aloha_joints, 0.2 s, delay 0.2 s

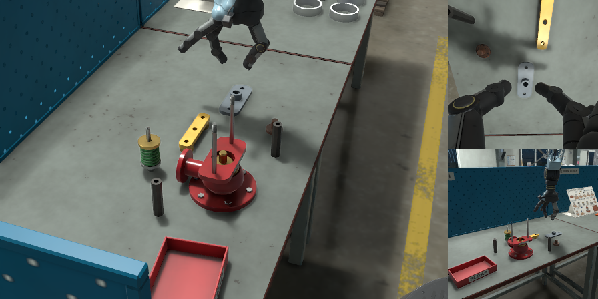R joints -9 58 -15 93 25 30 -25, 783 -22 168, 4 0 -100, 100 8 4, 40, tips 0 -33 176, 30 124 157, 0 31 178, -30 123 159. Torso joints 754. Camera 277 1169 881, 32 -72 -61, -91 -42 1
[-0.153, 1.004, -0.259, 1.623, 0.436, 0.530, -0.441, 0.27, 0.000, -0.033, 0.176, 0.030, 0.124, 0.157, 0.000, 0.031, 0.178, -0.030, 0.123, 0.159, 0.754]

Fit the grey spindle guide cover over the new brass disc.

[-0.045, 1.143, -0.224, 1.503, 0.438, 0.496, -0.508, 0.27, 0.000, -0.034, 0.176, 0.030, 0.124, 0.158, 0.000, 0.031, 0.178, -0.030, 0.125, 0.157, 0.755]
